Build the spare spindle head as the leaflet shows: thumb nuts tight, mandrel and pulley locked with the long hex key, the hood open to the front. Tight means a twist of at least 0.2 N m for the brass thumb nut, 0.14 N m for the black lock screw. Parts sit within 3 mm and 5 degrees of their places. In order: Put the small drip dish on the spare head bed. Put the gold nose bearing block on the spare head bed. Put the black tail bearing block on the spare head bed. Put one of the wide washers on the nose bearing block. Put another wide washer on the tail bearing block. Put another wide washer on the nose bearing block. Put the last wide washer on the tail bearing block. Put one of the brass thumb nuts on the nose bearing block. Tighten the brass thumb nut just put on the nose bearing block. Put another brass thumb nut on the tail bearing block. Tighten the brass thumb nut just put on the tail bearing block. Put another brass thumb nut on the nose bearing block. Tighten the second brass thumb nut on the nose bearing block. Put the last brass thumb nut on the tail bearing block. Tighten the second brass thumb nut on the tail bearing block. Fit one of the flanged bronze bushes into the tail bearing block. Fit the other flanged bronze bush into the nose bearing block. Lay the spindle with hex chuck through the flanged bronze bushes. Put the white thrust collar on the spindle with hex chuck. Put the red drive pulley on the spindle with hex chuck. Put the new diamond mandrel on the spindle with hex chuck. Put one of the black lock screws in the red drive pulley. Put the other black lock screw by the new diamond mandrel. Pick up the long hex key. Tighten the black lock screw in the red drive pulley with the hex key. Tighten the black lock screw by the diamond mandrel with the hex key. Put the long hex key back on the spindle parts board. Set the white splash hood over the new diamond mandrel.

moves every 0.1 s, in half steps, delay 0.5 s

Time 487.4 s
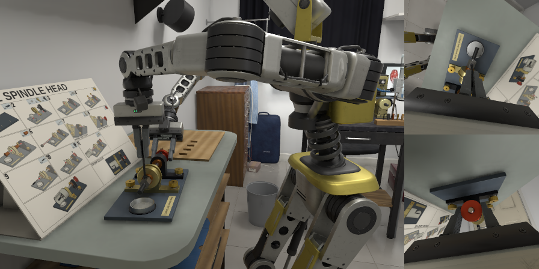C515 R467576467493565425600502492043e506503560 L464557421500600500400500498004e513497369

L499504501500612500500e500502500
L499504501500614500500
L499504501500614500500
L499504501500612500500
L499504501501612501500
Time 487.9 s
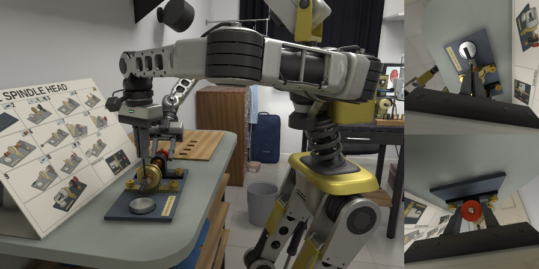C515 R467576467492565425600502492043e506503560 L464557421500600500423500564004e513499368

L499504501501612501500
L499504501503614500500
L500504503501614499500
L501504501500612500500
L501504501501612501500
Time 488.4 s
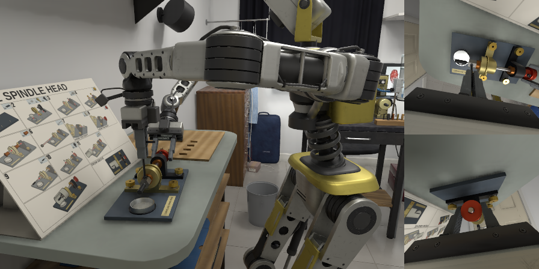C515 R467576467492565425600502492043e506503560 L464557421500600499523501597004e513500369

L501504501503614500500
L501504501501614499500e499500501
L501504501501612499500
L501504501501612499500
L501504501501614499500
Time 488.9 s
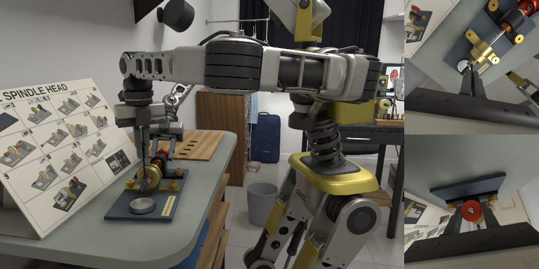C515 R467576467493565425600502492043e506503560 L464557421500600499595500532004e513502368

L501504501500614500500
L501504501500612500500
L500504500501612499500
L500504500501612499500
L501504499501614499500
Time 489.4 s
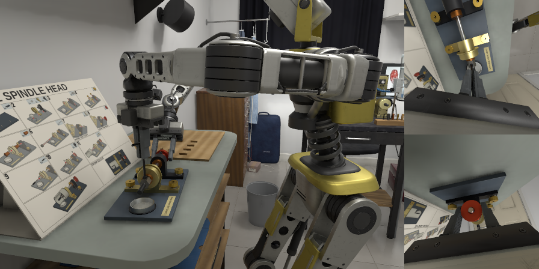C515 R467576467492565425600502492043e506503560 L464557421500600500583500444004e513503368

L501504499500606500500
L500504500500568500500
hold
hold
L500504500500502500500
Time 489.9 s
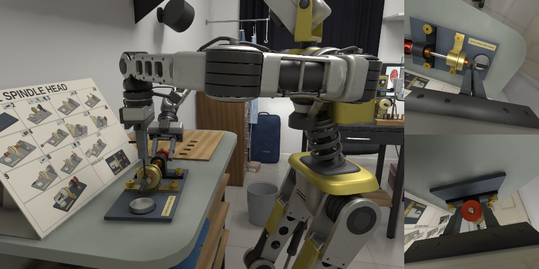C515 R467576467492565425600502492043e506503560 L464557421500600500496500400004e513505368

hold
L500502500
L500494500500496500500
L500486500500482500500
L501486501500444500500
L501494501500406500500e500486503
L500500500500386500500
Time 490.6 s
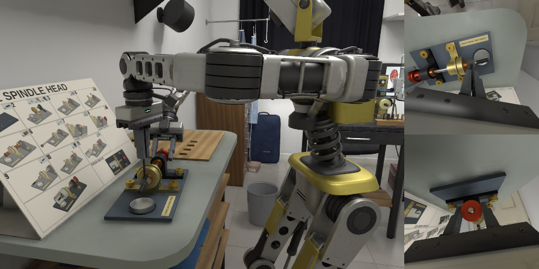C515 R467576467492565425600502492043e506503560 L464557421500600500448500414004e513505368

L500500500500380500500
L500500500500380500500
L499500501500382500500
L499500501500382500500
L499500501500380500500
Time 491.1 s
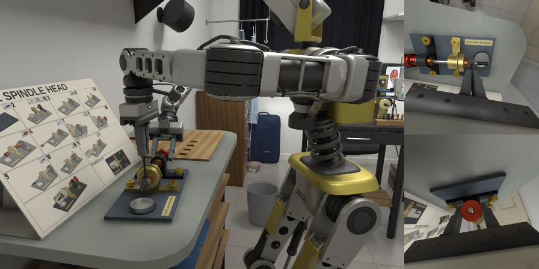C515 R467576467493565425600502492043e506503561 L464555421500600500484500401004e513504368

L500500500501380501500
L500500500501382501500
L499500499500382500500e500490500
L499500499500380500500
L500500500500380500500
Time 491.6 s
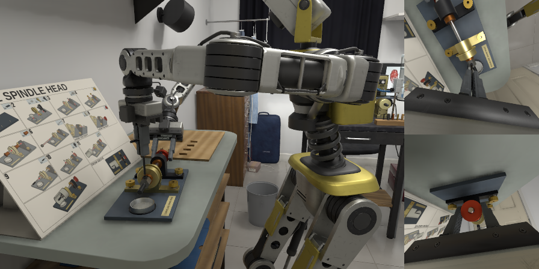C515 R467576467493565425600502492043e506503561 L464555421500600500580500440004e513502368

L500502500500380500500
L500500500500382500500
L500500500500382500500e503488500
L499498499500380500500
L499498499500380500500
